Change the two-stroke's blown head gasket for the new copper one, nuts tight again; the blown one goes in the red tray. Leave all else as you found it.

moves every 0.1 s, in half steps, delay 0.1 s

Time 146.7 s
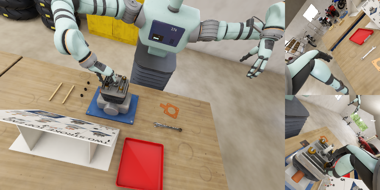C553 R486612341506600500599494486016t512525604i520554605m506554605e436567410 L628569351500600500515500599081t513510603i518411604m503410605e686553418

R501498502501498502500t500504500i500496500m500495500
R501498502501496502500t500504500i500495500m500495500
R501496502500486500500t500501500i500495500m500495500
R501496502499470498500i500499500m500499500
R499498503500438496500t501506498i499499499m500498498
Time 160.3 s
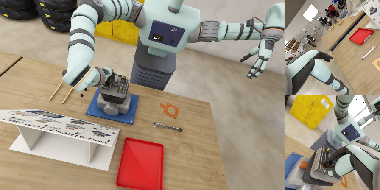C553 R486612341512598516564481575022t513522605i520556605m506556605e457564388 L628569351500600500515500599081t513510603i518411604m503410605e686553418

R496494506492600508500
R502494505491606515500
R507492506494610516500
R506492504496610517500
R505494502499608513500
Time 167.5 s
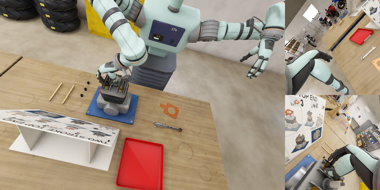C553 R486611341502600499405502530022t512522605i521556606m506557606e468540391 L628569351500600500515500599081t513510603i518411604m503410605e686552418

R499498503504608505500
R499500503506606504500
R496500502510606502500
R496498502516608502500
R498500501519606498500
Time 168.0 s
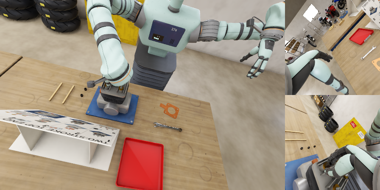C553 R486611341499600506479494598022t512522605i521556606m506557606e474550383 L628569351500600500515500599081t513510603i518411604m503410605e686553418

R496500502517606495500
R493500503513604494500
R490502507505600496500
R493500510497596499500
R499494507492600508500
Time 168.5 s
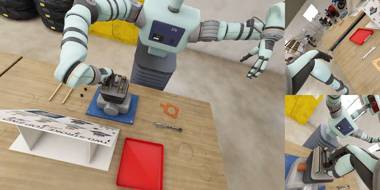C553 R486611341513598514571481568022t512522605i521556606m506557606e458563388 L628569351500600500515500599081t513510603i518411604m503410605e686553418

R502492505491606515500
R504492505495610518500
R506492504496610517500
R505494502497608512500
R505494502499604507500
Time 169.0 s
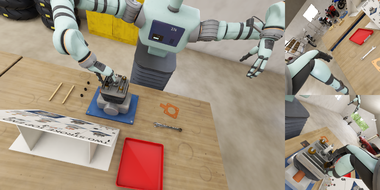C553 R486611341504600501597496475022t512522605i521556606m506557606e436561412 L628569351500600500515500599081t513510603i518411604m503410605e686553418

R505494502499574503500
R505494502496530500500
hold
R501496502498500501500
hold
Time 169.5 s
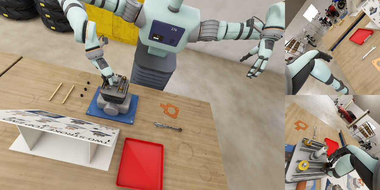C553 R486611341501600500570499428022t512522605i521556606m506557606e434556420 L628569351500600500515500599081t513510603i518411604m503410605e686552417

hold
Re497510499
Re492530497
Re489542496
Re489546494
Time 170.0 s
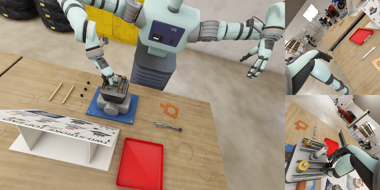C553 R487611341500600499570499429022t512522605i521556606m506557606e433559420 L628569351500600500515500599081t513510603i518411604m503410605e686553417

Re493550494 Le499500498
Re496550491
Re495554493
Re500552489
Rt500502500i499497500m500498500e501556488
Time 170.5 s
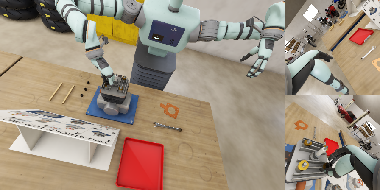C553 R486611341500600499570499429022t512522605i521556606m506557606e431572419 L628569351500600500515500599081t513510603i518411604m503410605e686553418

R499496503500518500500t500506500i499494500m500494500
R499498503501542502500i500494500e500512500
R505496502501548502500t500505500i500494500m500494500e506544489
R505496502501548502500t500505500i500494500m500494500e522612471
R498498501500538500500t501500500i500493500m500494500e528610470
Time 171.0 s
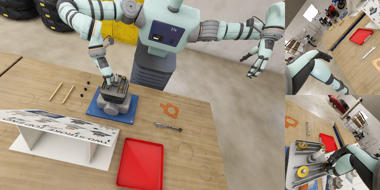C553 R487611341500600500550500414011t512527605i520550606m506551606e431583418 L628569351500600500515500599081t513510603i518411604m503410605e686553417

Ri500493499m500499499
Rt500506499i499498499m499497498
Rt500511497i499498498m499496498
R500496504500490500500
R499496503500476500500i499497498m500496498
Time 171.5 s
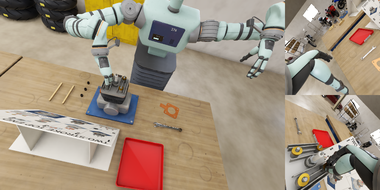C553 R486611341500600500535500406007t513528605i520546606m505549606e434597414 L628569351500600500515500599081t513510603i518411604m503410605e686553417

R498498501500448500500m500495497
R498498501498416501500i499496499
R499498503497398499500t499509497i499495499m500495498e513494475
R498498501498392495500t499510496i499494498
R498498501499390492500t499511497m500494498
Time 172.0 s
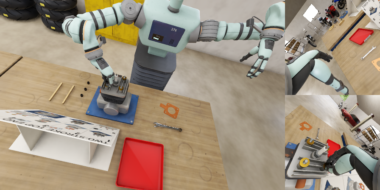C553 R486611342500600500582500443006t514529605i520547606m505549605e435596412 L628569351500600500515500599081t513510603i518411604m503410605e686553417

R500498500499390492500
R500496500500390491500t498511497
R500498500502390490500t498511496
R502498499502390495500
R504496498502392499500
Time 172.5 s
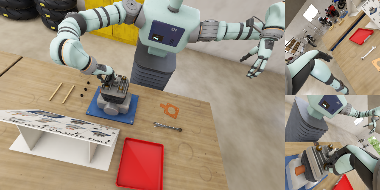C553 R486611342508600504589491544005t514529605i521546605m506549606e446582396 L628569351500600500515500599081t513510603i518411604m503410605e686553417

R504496500497394503500
R505496502493394505500e587402464
R503496503491394504500e582404477
R502494504490392502500
R502494504490390502500
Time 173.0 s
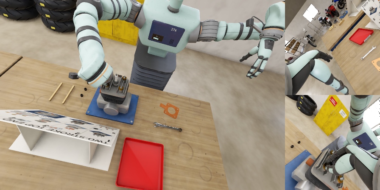C553 R486611341502600505509495599005t514530604i521546605m506549606e467557384 L628569351500600500515500599081t513510603i518411604m503410605e686553417

R502496504494390501500
R500496504496390500500
R499496503497390499500
R499496503497390499500
R499496503498392496500t497510497m499493497
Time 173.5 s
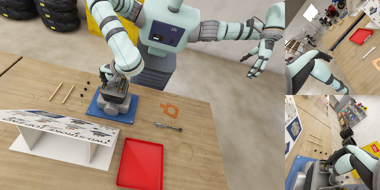C553 R486611341500600500418500557005t513530604i521546605m506549606e470544388 L628569351500600500515500599081t513510603i518411604m503410605e686553418

R499496503499392494500
R499496503499392494500
R499496503500392496500
R500496504501392497500
R500496504499392498500t499511496i499497499m500493496
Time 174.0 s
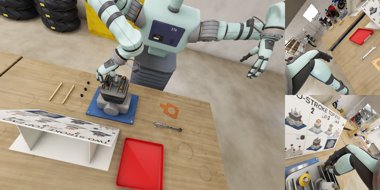C553 R486611341504600502410504457005t512529605i520545605m505549606e456539400 L628569351500600500515500599081t513510603i518411604m503410605e686553418

R499496503497392499500e427538563
R498496505496392500500
R497496503494390501500
R497496503496416500500
R496496502497462497500
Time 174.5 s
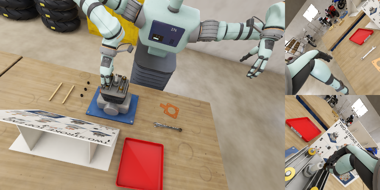C553 R487611341499600502501502400005t512529604i520545605m506549605e437548419 L628569351500600500515500599081t513510603i518411604m503410605e686553418

hold
hold
Rt500508498i499498499m499494498
R498496501500504500500t500503499i500499499m500498499
Rt500499500i500501500m500501500
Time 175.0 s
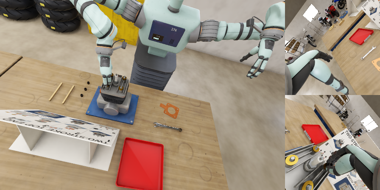C553 R487611341500600501510501401006t512529604i520545605m506549605e437549419 L628569351500600500515500599081t513510603i518411604m503410605e686553417

R496496502500504500500t500499500i500502500m500502500
R496496502500516500500t500499500m500502500
R499498503502532499500t500498500i500503500m500503500
R501498502504564498500t500495500i500507500m500505500
R500498500504594500500t500495500i501510500m500505500e545472443
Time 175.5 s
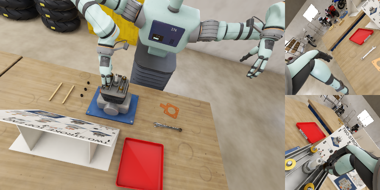C553 R486611341501600502489502401012t512526605i521549605m506553606e440547415 L628569351500600500515500599081t513510603i518411604m503410605e686553417

R500498500504606500500t500497500i500509500
R501496502504610498500i499504501m499501500
R502496504500610500500
R500498504500610504500i499499500
R499498503501610506500
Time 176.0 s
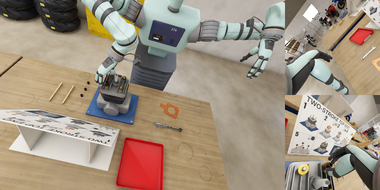C553 R486611341505600502415505448022t512522605i520558606m505557606e452542402 L628569351500600500515500599081t513510603i518411604m503410605e686553417

R501496502501608506500
R502498504501608506500
R502498504502608505500
R499498503502608505500
R499498503504608505500
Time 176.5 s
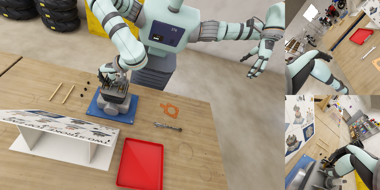C553 R486610341501600500413501549022t512522605i520557605m505556606e469544389 L628569351500600500515500599081t513510603i518411604m503410605e686553417

R498498501506606504500
R498500501511606504500
R496500502514606502500
R496498502517606499500
R496500502517606495500
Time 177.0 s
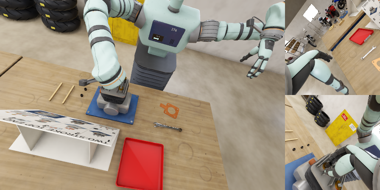C553 R486610341500600509499491600022t512522605i520557605m505556606e473554382 L628569351500600500515500599081t513510603i518411604m503410605e686553418

R495502504514606492500e422558526
R492502508505600496500
R494498507498596501500
R499494507492600508500e400530586
R501492506491606515500
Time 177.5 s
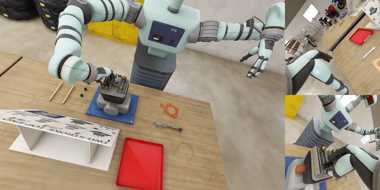C553 R486611341514598512582482554022t512522605i520557605m505556606e451567392 L628569351500600500515500599081t513510603i518411604m503410605e686553418

R504492505492610517500
R506494504496610517500
R505494502499608513500
R504494500499606507500
R504492500496574502500
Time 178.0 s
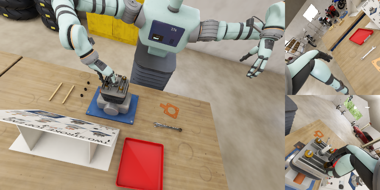C553 R486611341502600501590499456022t512522605i520557605m505556606e434565415 L628569351500600500515500599081t513510603i518411604m503410605e686553417

R503492503496528500500
hold
hold
R501498502498476501500t501502500i500499500m500498500
R502498504497456499500t501506500i500495500m500494500
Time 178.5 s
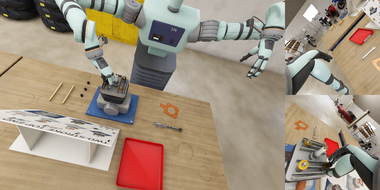C553 R486611341501600500570499429022t512522605i520557605m505556606e432562420 L628569351500600500515500599081t513510603i518411604m503410605e686553417

R501496502499466498500
Rt500505500i500495500m500494500
R501498502501498502500t500505500i500495500m500494500
R502498504501496502500t499500500i500495500m500494500
R502496504500484500500i500495500m500494500
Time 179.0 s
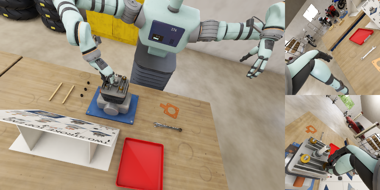C553 R486611341501600499584499446010t513528605i520551605m505549606e433564417 L628569351500600500515500599081t513510603i518411604m503410605e686553417

R501498502499468498500t500505498i500499499m500498498
R499498503498436496500t501511497i500498499m500497497
R497498503499406494500t501515496i499497498m500496497
R498498501500392491500t501513496i499495498m500495497
R500498500500388491500m500493497
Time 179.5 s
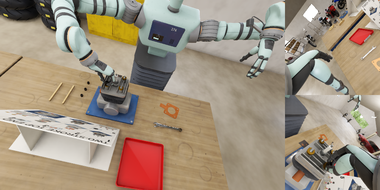C553 R486611341504600500600496492006t513530604i520549605m505548606e437567409 L628569351500600500515500599081t513510603i518411604m503410605e686553417

R503498501502388495500t501510497
R503496503504390498500
R503496503501390502500
R503496503495390504500
R502496505492390506500
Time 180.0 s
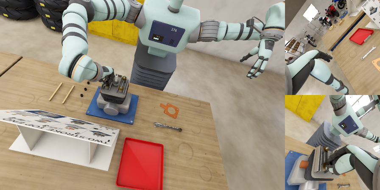C553 R486611341506600507554490583006t514530605i520549605m506547606e459562387 L628569351500600500515500599081t513510603i518411604m503410605e686553418

R501496506489388505500
R498496505490388502500
R497496503492388501500
R497496503494388501500
R497496503496390500500
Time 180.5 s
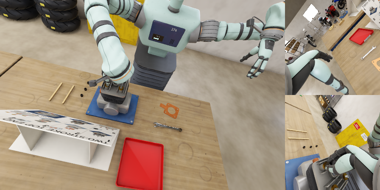C553 R487611341500600501453499588005t514530605i520549605m506547606e472548385 L628569351500600500515500599081t513510603i518411604m503410605e686553418

R496496502497390499500
R496496500499390498500
R496496500500390496500
R497496499499390494500
R497496499499392494500
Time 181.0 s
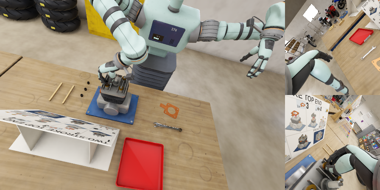C553 R486610342502600501400502500005t513530605i520549605m505547606e464539394 L628569351500600500515500599081t513510603i518411604m503410605e686553417

R497496499500392496500
R500496500500390500500
R500496500498390501500
R500496500496392500500
R501496502494398501500
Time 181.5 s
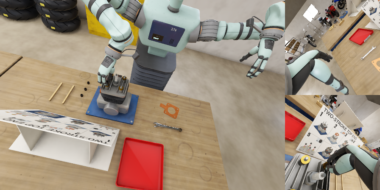C553 R486610341501600504452504412005t512530605i520548605m506547606e446541410 L628569351500600500515500599081t513510603i518411604m503410605e686553417

R501492502496426500500
R500490500499458498500
R500486500501478497500
R503480501499486498500t501508497i499497499m499496497
R501476502500492500500
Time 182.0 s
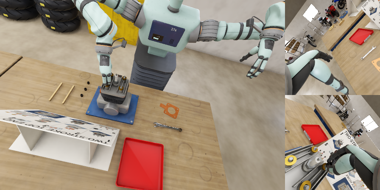C553 R486609341499600501512501401006t513530605i520549605m506547606e438546420 L628569351500600500515500599081t513510603i518411604m503410605e686553417

R499472503500496500500m500496498
R499480503
R499492503
hold
hold
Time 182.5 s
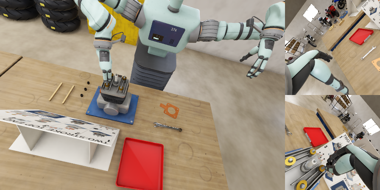C553 R486604341499600501516501401006t513530604i520549605m506547605e438545421 L628569351500600500515500599081t513510603i518411604m503410605e686553417

hold
R499484503
R499472503
R495472504497510499500
R487478506497522499500
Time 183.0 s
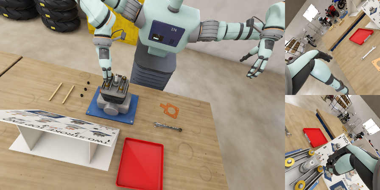C553 R486601341500600501515501401006t513530604i520549605m506547605e438545422 L628569351500600500515500599081t513510603i518411604m503410605e686553417

R474486505500544500500
R461494506500566500500
R450496507500584500500t500508498
R444496507500596500500t500510497i499495498m499495497e524476476
R440498509499602503500i499494498m499494497e531472467
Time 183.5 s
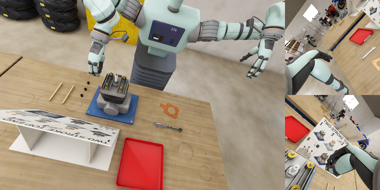C553 R476599342501600500458501409006t513530604i520549605m506547605e439542422 L628569351500600500515500599081t513510603i518411604m503410605e686553417

R440498509499604503500e534478459
R440498509501604502500t501510497e537482455
R440498509501604502500m500495498
R442498508501604502500
R442500508501602502500
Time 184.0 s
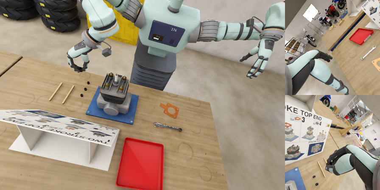C553 R458599344501600499400501496005t513530604i521549605m505547605e449537411 L628569351500600500515500599081t513510603i518411604m503410605e686553417

R449508507501602502500
R458516508501604502500
R466524506501604502500
R474532505501602502500
R483540505501600502500
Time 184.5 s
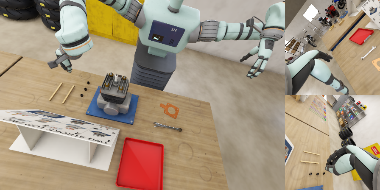C553 R448603345500600500435500576005t513530604i521549605m505547605e455541400 L628569351500600500515500599081t513510603i518411604m503410605e686553417

R491548504500600500500
R496554502498600501500
R497556503498600501500
R500558504497600499500
R498558505498600501500
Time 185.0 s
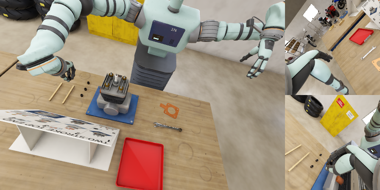C553 R446618345499600500527500596005t513530604i521549605m505547605e455558391 L628569351500600500515500599081t513510603i518411604m503410605e686553417

R498558505500600500500
R500558504497602499500
R499556503496602500500
R499554503496600500500e440552572
R501556502496588500500e452544569
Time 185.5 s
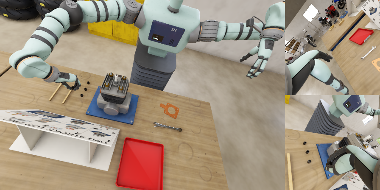C553 R445636345499600501595501531005t514530604i521549605m505547605e441575402 L628569351500600500515500599081t513510603i518411604m503410605e686553418

R501560502495570498500
R503574501495542498500
R502582499496518500500
R502570499
R503550501
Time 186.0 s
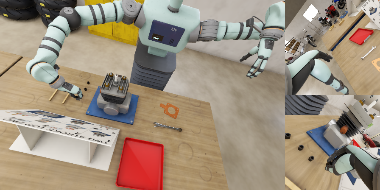C553 R445656345500600501599500486005t514530604i521549605m505547605e434587413 L628569351500600500515500599081t513510603i518411604m503410605e686553417

R503532501498500501500t499510497i498494498
R501520502t499507498i498495499m501497499
R501514502
R501510502
R501504502i499495498
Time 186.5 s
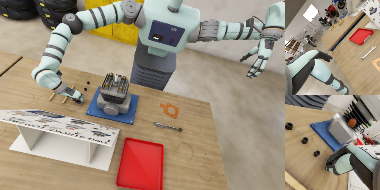C553 R446665345500600500599500486006t513530605i520549606m506547606e435593411 L628569351500600500515500599081t513510603i518411604m503410605e686553417

hold
R501498502
hold
Rt500506498i499497499m500498499
Rt500502500i500499500m500499500
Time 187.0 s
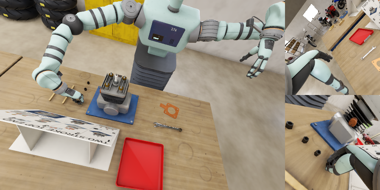C553 R445665345500600500599500486006t513529605i520549605m506547606e436593411 L628569351500600500515500599081t513510603i518411604m503410605e686553417

R501498502500498500500t500499500i500501500m500501500
Rt500499500i500501500m500502500
R501496502500498500500t500498500i500502500m500502500
R501492502500498500500t500497500i500502500m500503500
R501488502500498500500t500494500i500505500m500507500
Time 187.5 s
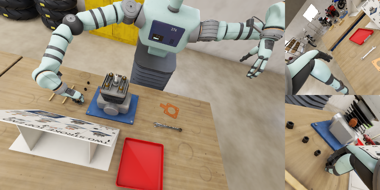C553 R446665345500600500599500488011t513527605i521552606m506549606e436593410 L628569351500600500515500599081t513510603i518411604m503410605e686553417

R502480504t500490500i500510500m500512500
R502468504
R501446502
R501422502
R501402502
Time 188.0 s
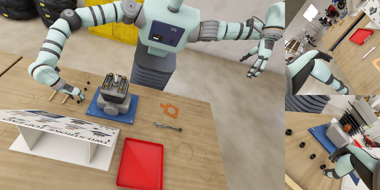C553 R445655345500600500599500488031t513518605i521562606m506561606e434589412 L628569351500600500515500599081t513510603i518411604m503410605e686553417

R501388502
R502382504
R503382503
R508382503502502499500
R516386506
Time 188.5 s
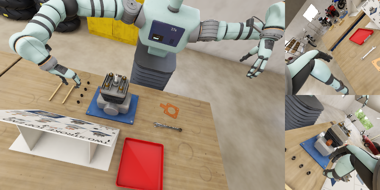C553 R446621345499600500599501487032t513517605i521562606m506561606e432571417 L628569351500600500515500599081t513510603i518411604m503410605e686553417

R533392512
R556404517
R580430522499502498500
R599456526
R608478531
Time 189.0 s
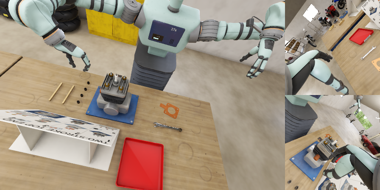C553 R464599350499600499599501486032t513517605i521562606m506561606e431563422 L628569351500600500515500599081t513510603i518411604m503410605e686553417

R610494530
R597502527
R580510524e503500492
R553530516e501506493
R528550509e499514494
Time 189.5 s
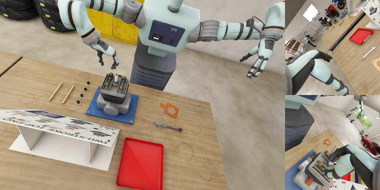C553 R486600357499600500599501486032t513517605i521562606m506561606e431562422 L628569351500600500515500599081t513510603i518411604m503410605e686553417

R513554505
R503548503
R499538503
R499526503
R501512502
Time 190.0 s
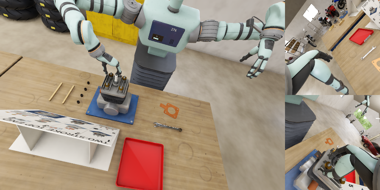C553 R489614357500600500599500486032t513517605i521562606m506561606e430566422 L628569351500600500515500599081t513510603i518411604m503410605e686553417

hold
hold
hold
R501498502500502500500t500507500i499494500m500494500
R501500502
Rt500504500i500493500m500494500
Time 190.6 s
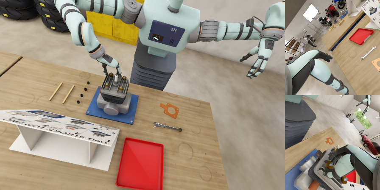C553 R489614357500600500599500485027t513518605i520558606m506558606e430567421 L628569351500600500515500599081t513510603i518411604m503410605e686553417

Rt500502499i500494499m500499499
R500500500i500493499
Ri500494500
R499496503t500507499i499498500m499497500
R499494503t500511498i499496498m499496499
